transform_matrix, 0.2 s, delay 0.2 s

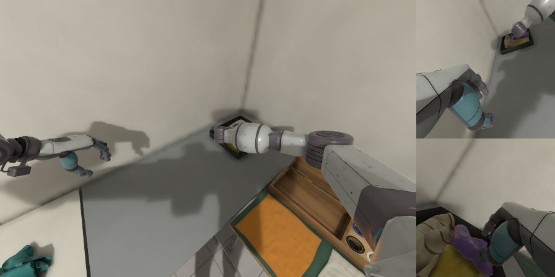R 836 -376 909, 27 -52 -81, 37 -72 59, 31, tips 21 32 153, 30 83 154, 6 84 155. L 541 337 1099, 7 -4 -100, -84 53 -8, 49, tips 21 -23 153, 30 -92 155, 6 -92 154. Base. Head -10 42. Camera 157 -15 1514, 73 -13 -67, -17 -98 0
right matrix: 0.887 0.371 0.275 0.836 0.462 -0.719 -0.519 -0.376 0.005 0.588 -0.809 0.909; gripper: 0.031; thumb: 0.021 0.032 0.153; index: 0.030 0.083 0.154; middle: 0.006 0.084 0.155
left matrix: -0.536 -0.841 0.073 0.541 -0.844 0.534 -0.041 0.337 -0.005 -0.084 -0.996 1.099; gripper: 0.049; thumb: 0.021 -0.023 0.153; index: 0.030 -0.092 0.155; middle: 0.006 -0.092 0.154
base: 0.000 0.000 0.000
head: -0.175 0.734

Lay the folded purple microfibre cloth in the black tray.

right matrix: 0.883 0.391 0.261 0.830 0.470 -0.740 -0.480 -0.368 0.005 0.546 -0.837 0.944; thumb: 0.022 0.032 0.153; index: 0.030 0.084 0.155
left matrix: -0.536 -0.841 0.074 0.542 -0.844 0.534 -0.041 0.337 -0.005 -0.084 -0.996 1.099; thumb: 0.022 -0.023 0.154; index: 0.030 -0.093 0.155; middle: 0.006 -0.093 0.154
head: -0.176 0.735
